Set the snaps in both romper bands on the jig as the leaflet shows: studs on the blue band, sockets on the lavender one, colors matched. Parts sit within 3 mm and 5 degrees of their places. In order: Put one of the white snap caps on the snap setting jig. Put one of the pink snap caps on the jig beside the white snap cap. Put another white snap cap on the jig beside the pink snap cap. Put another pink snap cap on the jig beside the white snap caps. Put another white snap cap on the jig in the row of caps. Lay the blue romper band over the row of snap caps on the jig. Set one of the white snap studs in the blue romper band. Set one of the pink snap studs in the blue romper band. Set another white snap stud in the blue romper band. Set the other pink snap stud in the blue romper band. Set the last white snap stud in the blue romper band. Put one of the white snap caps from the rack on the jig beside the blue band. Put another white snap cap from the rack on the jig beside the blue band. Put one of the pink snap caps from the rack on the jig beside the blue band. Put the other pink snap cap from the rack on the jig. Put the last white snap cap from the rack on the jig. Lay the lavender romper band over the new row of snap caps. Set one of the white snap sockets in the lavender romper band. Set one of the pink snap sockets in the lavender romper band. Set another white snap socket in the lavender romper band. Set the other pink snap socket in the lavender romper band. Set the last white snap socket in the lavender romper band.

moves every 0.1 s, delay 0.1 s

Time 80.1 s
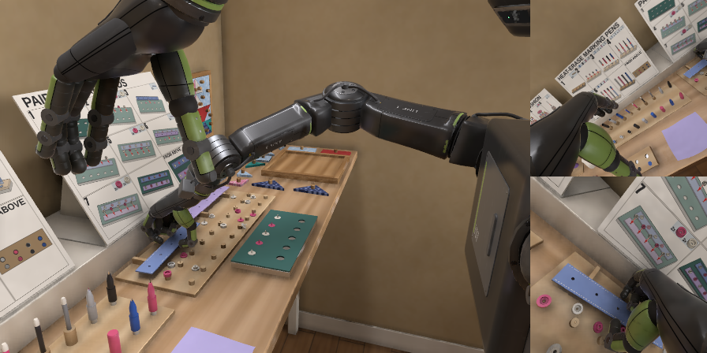C520 R454603436500600500404500527020t517522606i517572608m506543575r490540567l479539560e543538466 L475525335500600500594500466096t515512623i521394624m504394625r487393622l472396602e545493268

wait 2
Rt500502500i500497499
Rt501504500i501495499
Ri501495500
Rt500501500i500498500
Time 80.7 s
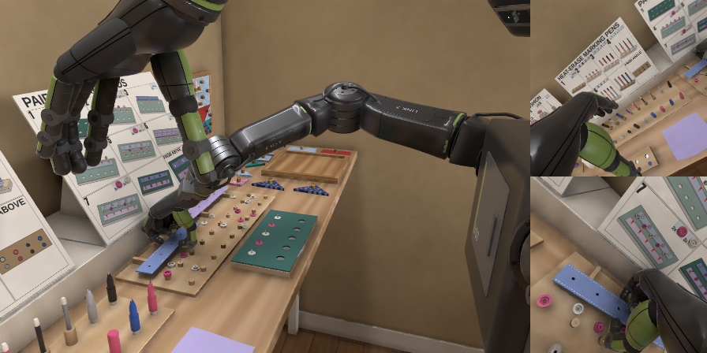C520 R454603435500600500404500527018t517524606i517570607m506543575r490540567l479539560e543538466 L475525335500600500594500466096t515512623i521394624m504394625r487393622l472396602e545493268

R501499501m500500499r500500499l500500499
Rt500503499i500497498m500500497r500500497l500500497
hold
Rt500504499i501496499m500500497r500500497l501500497
Rm500500497r500500497l501501497
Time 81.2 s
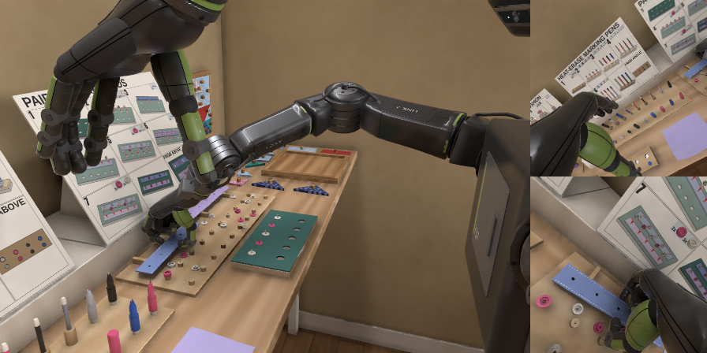C520 R454603435500600500404500527017t517524606i517569607m506544572r490540564l479539558e543538466 L475525335500600500594500466096t515512623i521394624m504394625r487393622l472396602e545493268

Rm500500497r500500497
Rm500500497
Rm500500497r500501498l500501499
hold
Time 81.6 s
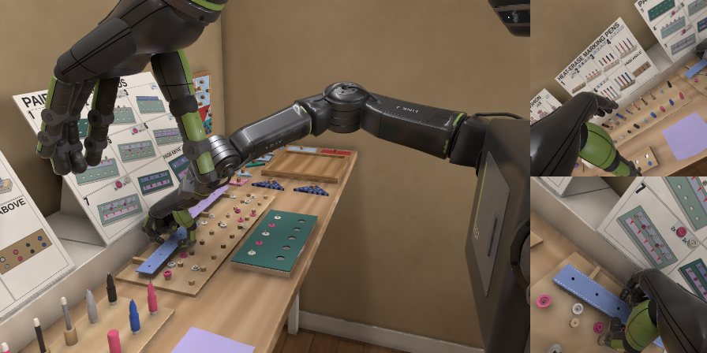C520 R454603435500600500404500527017t517524606i517568608m506544569r490540561l479540555e543538466 L475525335500600500594500466096t515512623i521394624m504394625r487393622l472396602e545493268

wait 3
R501498500
R501497500
R501494500
R501492500
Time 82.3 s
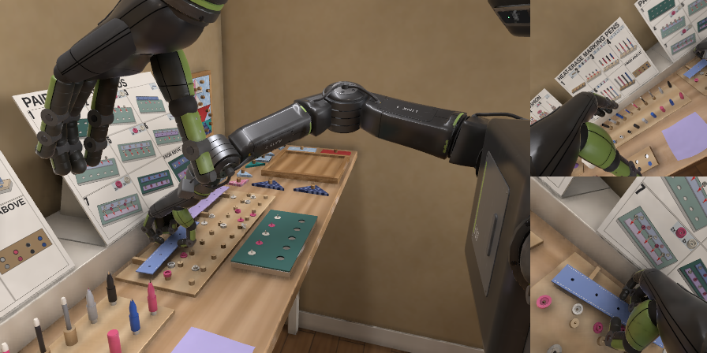C520 R454602435500600500404500527016t517525607i517568608m506544567r490541560l479541554e543538466 L475525335500600500594500466096t515512623i521394624m504394625r487393622l472396602e545493268

R502492501
R502493501
hold
hold
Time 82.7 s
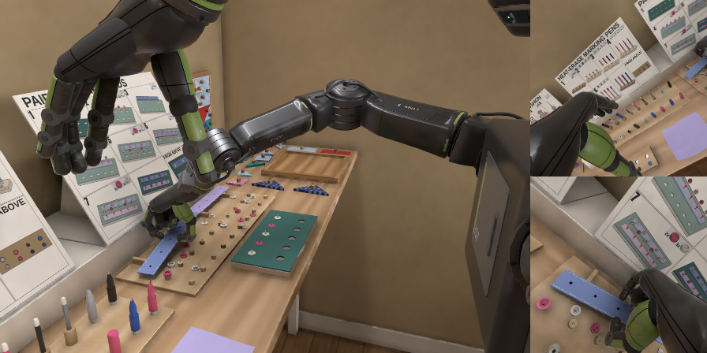C520 R454599435500600500404500527016t517525606i518568608m506544567r490541560l479541554e544536466 L475525335500600500594500466096t515512623i521394624m504394625r487393622l472396602e545493268

Rt501504499i500496499
hold
R502498501499501500500
R504495501498501500500
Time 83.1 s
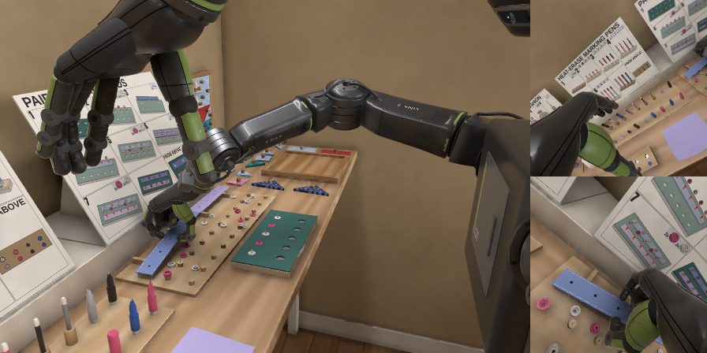C520 R454599435500600500404500527015t517525607i517567608m506544567r490541560l479541554e544536466 L475525335500600500594500466096t515512623i521394624m504394625r487393622l472396602e545493268

R507491502497502501500
R512489504496503502500
R517489505495503502500
R520491507495503501500
